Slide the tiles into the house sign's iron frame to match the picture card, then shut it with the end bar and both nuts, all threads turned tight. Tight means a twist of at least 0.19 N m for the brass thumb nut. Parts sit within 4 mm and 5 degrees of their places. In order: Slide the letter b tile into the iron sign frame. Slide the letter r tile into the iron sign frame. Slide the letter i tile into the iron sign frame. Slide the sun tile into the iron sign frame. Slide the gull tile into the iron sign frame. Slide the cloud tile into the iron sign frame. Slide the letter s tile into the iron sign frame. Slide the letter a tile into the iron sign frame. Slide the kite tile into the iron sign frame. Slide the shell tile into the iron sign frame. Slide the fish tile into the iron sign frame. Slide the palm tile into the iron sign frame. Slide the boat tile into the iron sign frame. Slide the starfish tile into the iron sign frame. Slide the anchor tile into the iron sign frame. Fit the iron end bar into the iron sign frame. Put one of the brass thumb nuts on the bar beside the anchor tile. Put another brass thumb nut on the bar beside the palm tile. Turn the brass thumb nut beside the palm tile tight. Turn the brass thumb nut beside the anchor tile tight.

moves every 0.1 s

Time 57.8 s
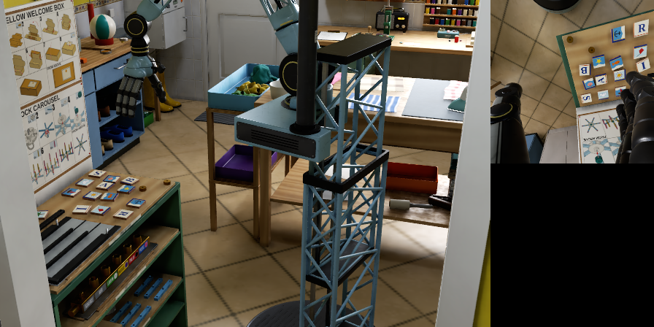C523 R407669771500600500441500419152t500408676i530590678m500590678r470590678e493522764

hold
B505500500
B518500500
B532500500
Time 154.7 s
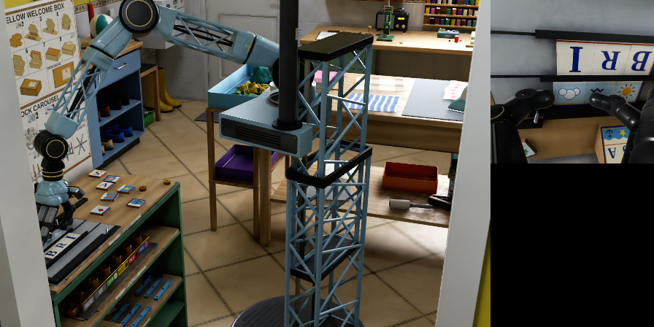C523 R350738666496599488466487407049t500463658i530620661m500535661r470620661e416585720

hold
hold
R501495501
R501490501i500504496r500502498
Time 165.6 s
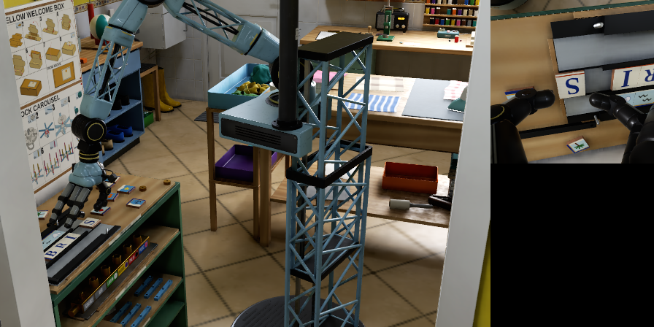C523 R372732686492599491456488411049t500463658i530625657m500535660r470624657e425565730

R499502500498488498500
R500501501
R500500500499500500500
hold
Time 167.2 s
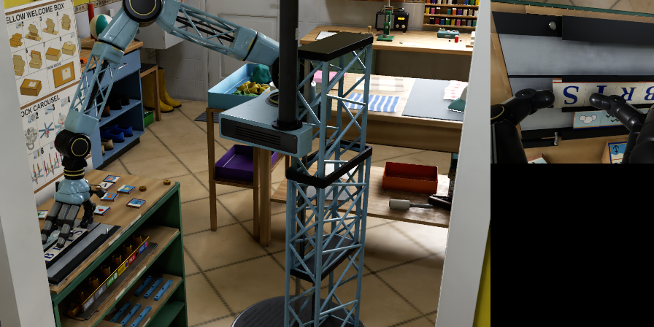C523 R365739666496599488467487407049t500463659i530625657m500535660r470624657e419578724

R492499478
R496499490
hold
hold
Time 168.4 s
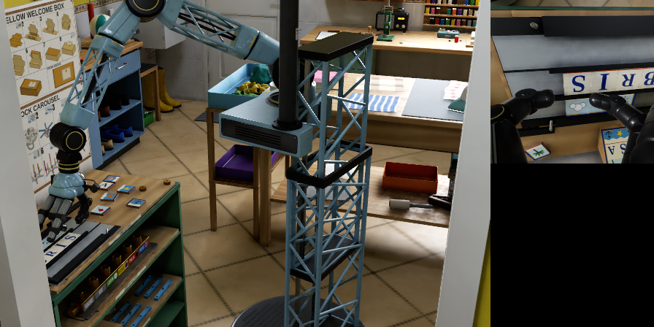C523 R363731667494599489457488410049t500463658i530625657m500535660r470624657e421573722

R504499547501522499500
R505498555501525500500
R504498559501527499500
R504499560501528499500
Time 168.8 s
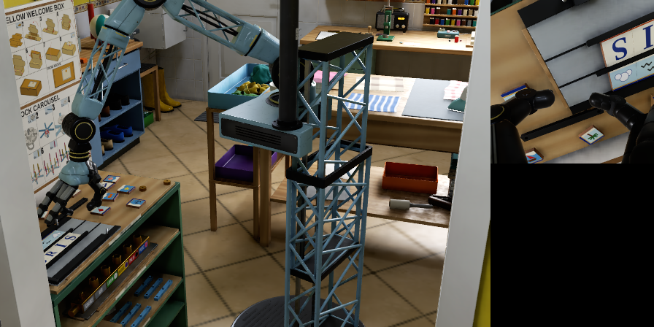C523 R365731690492599493427489433049t500463658i530625657m500535660r470624657e425566727

R504500560501528499500
R505500559501527499500
R504500559501527498500
R504501559501527498500
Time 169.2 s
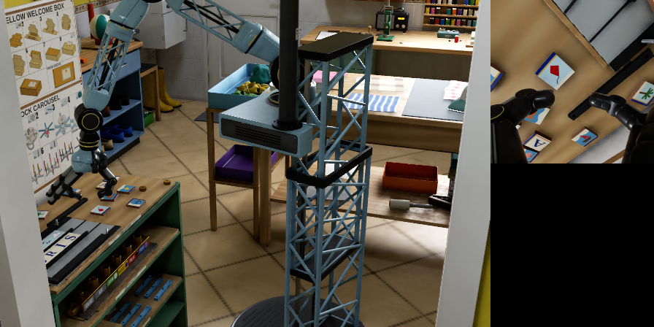C523 R366731716492600497406491468049t500463658i530625657m500535660r470624657e427562734

R504500559501527499500
R504500560501528499500
R504501559500527498500
R503502557500526498500
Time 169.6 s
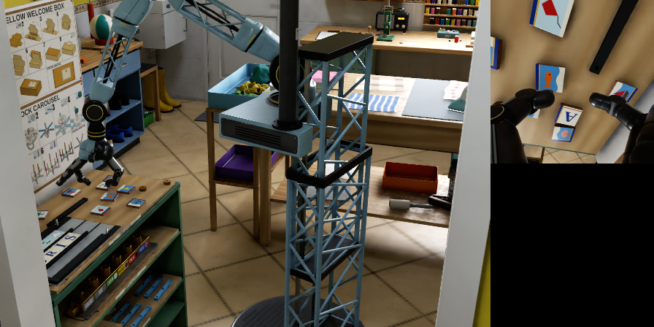C523 R368732740493600500401493508049t500463658i530625657m500535660r470624657e428561743

R504502553500524499500
R503502540500519499500
R502502529500513499500
R501501515501507500500
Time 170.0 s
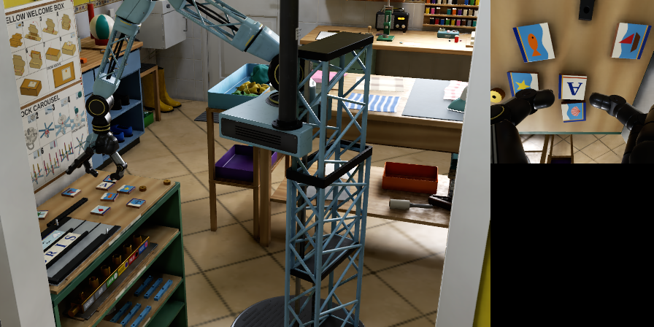C523 R369733756495600501406495533049t500463658i530625657m500535660r470624657e428562750

R500500505501502500500
hold
R500500500
R500501500
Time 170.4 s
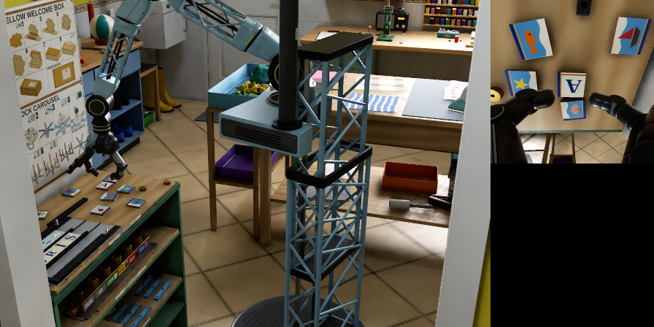C523 R369733757495600502406495533049t500463658i530625657m500535660r470624657e428562750

R501507500
R501515500
R501518500
R501515500
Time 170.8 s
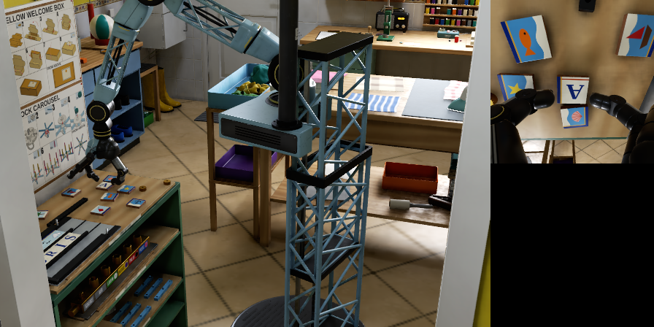C523 R369738757495600502406495533049t500463658i530625657m500535660r470624657e426566750

R501510500
R501508500t500502500m500498500
Rt500505500m500495500
R500501500
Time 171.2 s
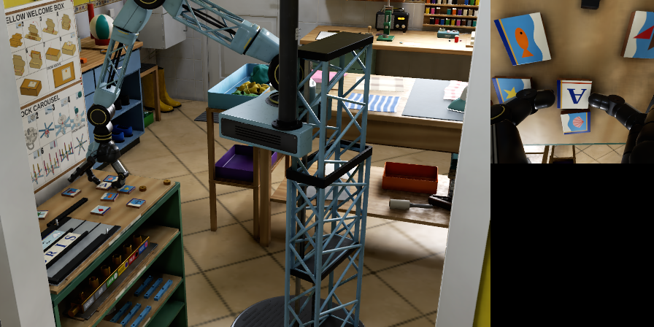C523 R369741757495600502406495533045t500464659i530625657m500532660r470624657e424568750

Rm500495500
Rm500500499
Rt500502499m500499499
R500500500t500503499i500497502m500498499r500498502
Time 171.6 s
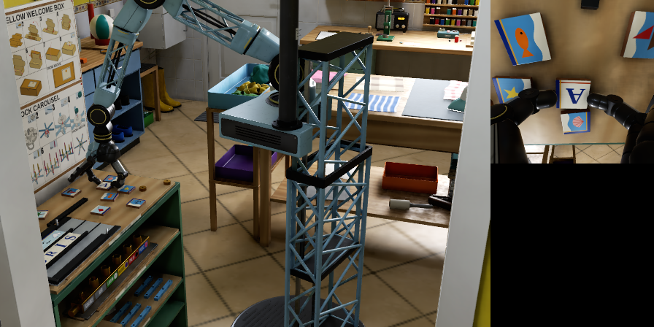C523 R369741757495600502406495533042t500466658i530625657m500531660r470624657e424568750

R500496500i500495504r500497503
R500492500i500494505r500496504
R500485500r500495504
R500482498500499500500i500497503r500495504
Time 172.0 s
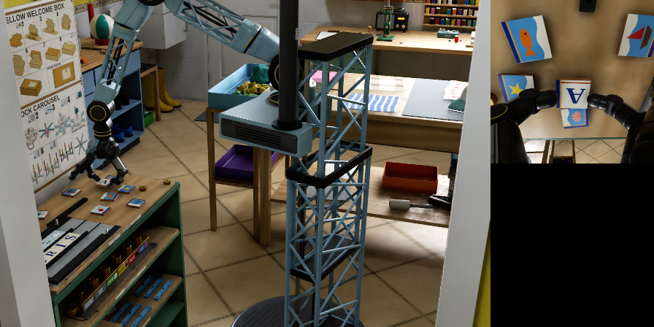C523 R369737757495600502406495533041t500467658i530619662m500532660r470619661e426566750

R500486490500493500500i500498502
R501492478500486500500
R501495463500478500500
R501494451500471500500
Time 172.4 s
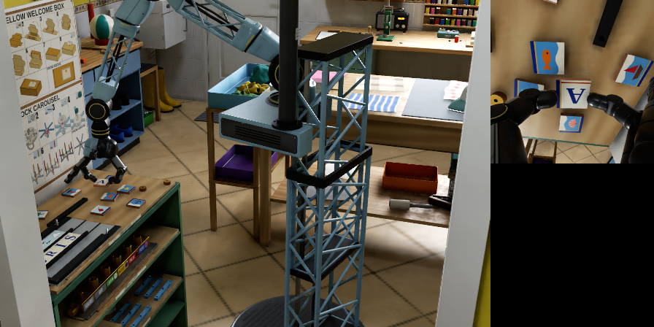C523 R370733745494600501401494509041t500467658i530617663m500532660r470617663e428562747

R502494443500466500500e501496486
R502495440500463500500
R501497439500462499500
R501498439500463499500
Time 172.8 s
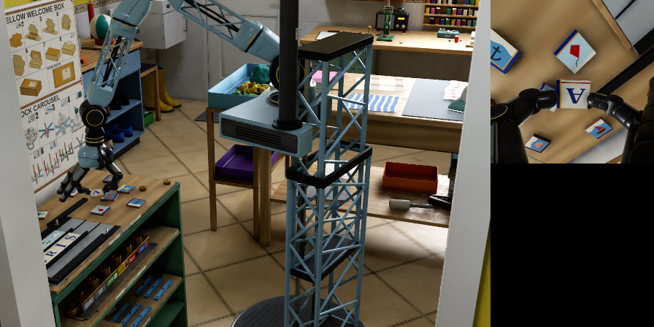C523 R370731720495600498411495456041t500467658i530617663m500532660r470617663e428561740

R501499439500463500500
R501500439499463500500
R502501441499465500500
R501501447500468500500
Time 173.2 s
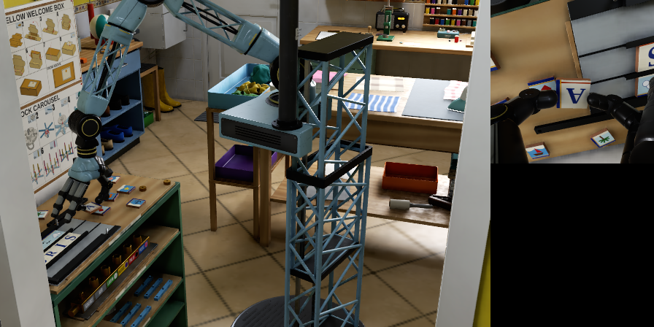C523 R371731694497600496446495416041t500467658i530617663m500532660r470617663e425565734

R501501458500474500500
R501501470499482500500
R500501486499491500500
R500500496
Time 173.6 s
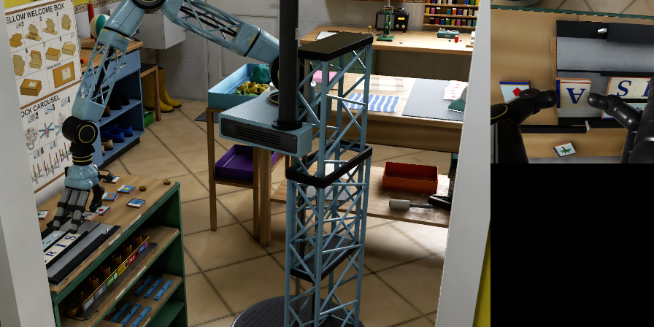C523 R371732684498600496466495406041t500467658i530617663m500532660r470617663e423568730

hold
hold
R499506500501500503500
R499513500502500506500
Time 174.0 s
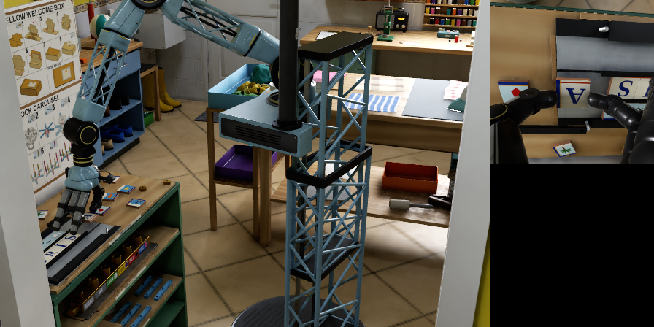C523 R371734684495600496466495406041t500467658i530617663m500532660r470617663e423568728

R500515499502500506500
R500512500502500505500
R500508501i500500499
R501505500
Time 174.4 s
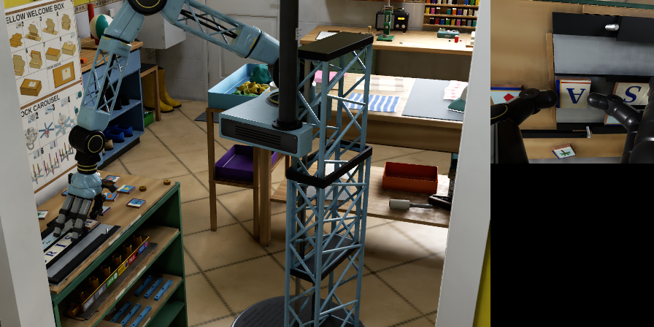C523 R370738683490599498467495406041t500467658i530617663m500532660r470617663e424569720

hold
R501501500
R502500499
R503501499
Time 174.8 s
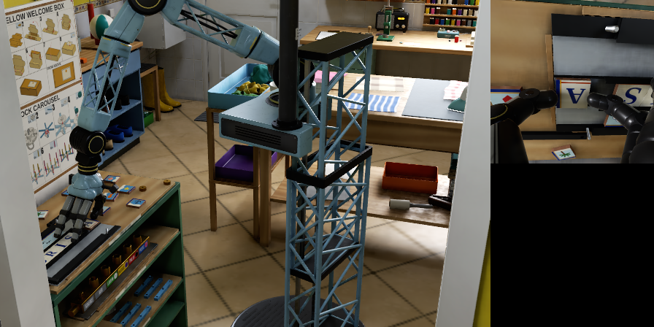C523 R371739683490599498467495406041t500467658i530618662m500532660r470617663e424569719

R501501500499500496500
R500502501497500492500t500501500i500499502m500498499
R498501501498500493500i500500501m500499500
R499500500499500497500t500499500i500499500m500501500
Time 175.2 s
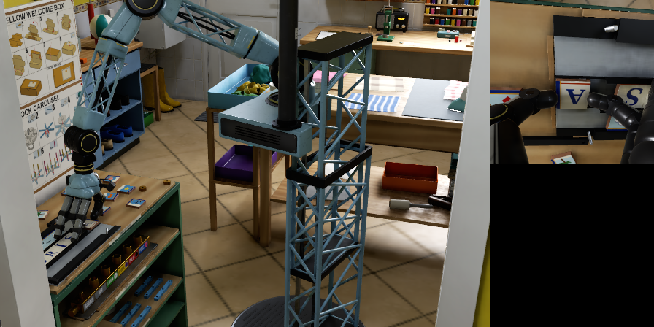C523 R371739683498600495466495406041t500467658i530619662m500532660r470617663e421573727

hold
Rt500498500i500494504m500502500
Rt500498500i500502498m500502500
R500501500t500497500m500503501
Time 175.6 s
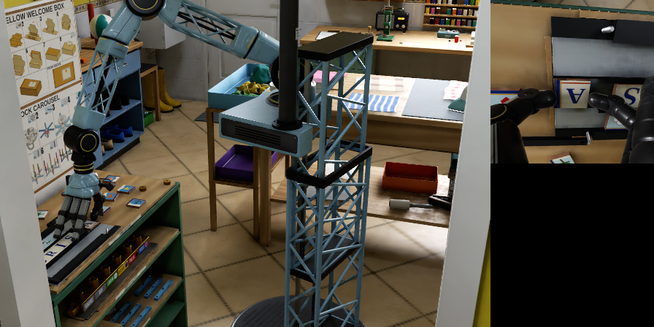C523 R371739683498600494466494406045t500466658i530615665m500534660r470617663e421573729

Ri500504496m500502500
R499500499500500500500i500504495
R497498494496500502500i500504495
R495497486494499503500i500504494
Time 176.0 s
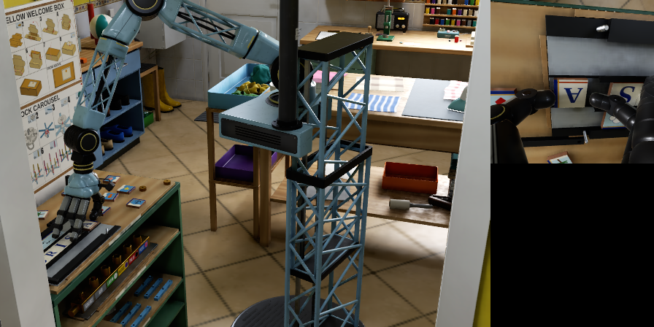C523 R370739681496599490466489406048t500464658i530614666m500535661r470617663e421574730

R493498479t500499500i500506494r500502499
R491499473499500500500i500505495r500503498
R490500470
R490499475
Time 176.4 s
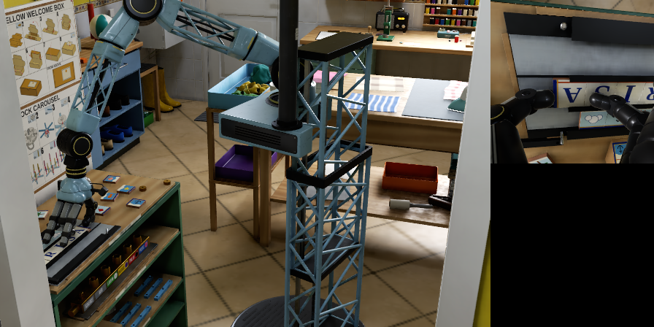C523 R366738670496599488467488406049t500463658i530620660m500535661r470619662e419576727

R494499482r500503497
R496500489
R498500494
R499499497
